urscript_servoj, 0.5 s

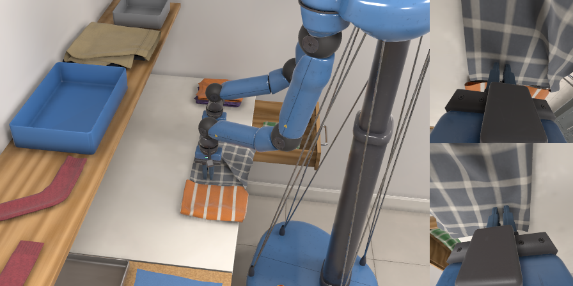R joints -14 12 63 0 -75 -87, 479 -117 774, 0 0 -100, 98 19 0, 13. L joints -18 4 74 0 -78 -61, 424 106 774, 0 0 -100, -98 -19 0, 12. Torso joints 796. Base. Camera -54 1507 2083, 24 -75 -62, -95 -32 2
servoj([-0.2403, 0.2145, 1.0991, 0.0045, -1.3109, -1.5265]) # right
rq_move(220) # right
servoj([-0.3059, 0.0624, 1.2960, 0.0028, -1.3588, -1.0726]) # left
rq_move(221) # left
set_torso([0.796])
set_base([0.000, 0.000, 0.0000])

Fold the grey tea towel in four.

servoj([-0.2185, 0.2726, 1.0142, 0.0037, -1.2841, -1.5483]) # right
servoj([-0.2770, 0.1227, 1.2191, 0.0033, -1.3417, -1.1014]) # left
set_base([0.000, 0.000, -0.0001])
